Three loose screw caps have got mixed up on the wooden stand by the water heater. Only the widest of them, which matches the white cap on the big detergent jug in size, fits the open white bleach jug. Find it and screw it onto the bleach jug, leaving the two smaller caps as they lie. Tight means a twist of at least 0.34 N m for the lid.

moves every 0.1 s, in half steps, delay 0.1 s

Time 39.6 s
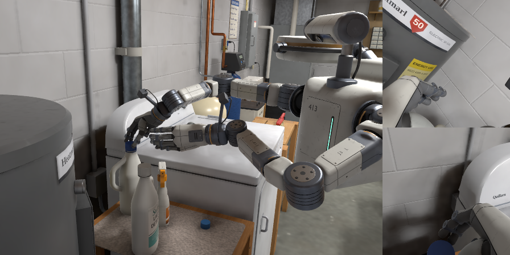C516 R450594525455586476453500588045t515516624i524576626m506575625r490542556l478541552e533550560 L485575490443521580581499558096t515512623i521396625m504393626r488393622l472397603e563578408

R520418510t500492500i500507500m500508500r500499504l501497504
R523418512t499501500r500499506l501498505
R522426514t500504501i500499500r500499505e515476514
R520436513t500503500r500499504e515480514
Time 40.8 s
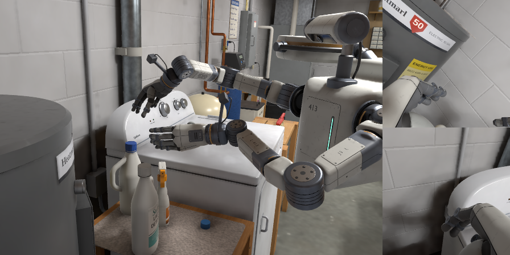C516 R457569529456586476453500588065t515507624i524587625m506587625r490540566l478539560e538542565 L485574490443521580581499558096t515512623i521396625m504393626r488393622l472397603e563578408

hold
hold
hold
hold
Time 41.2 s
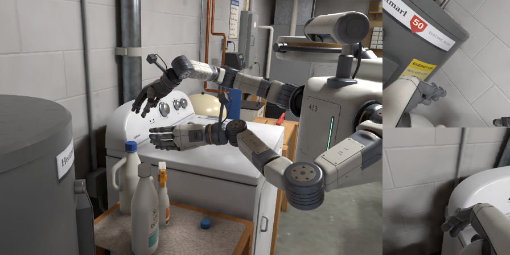C516 R457569529456586476453500588065t515507624i524587625m506587625r490540566l478539560e538542565 L485574490443521580581499558096t515512623i521396625m504393626r488393622l472397603e563578408

done
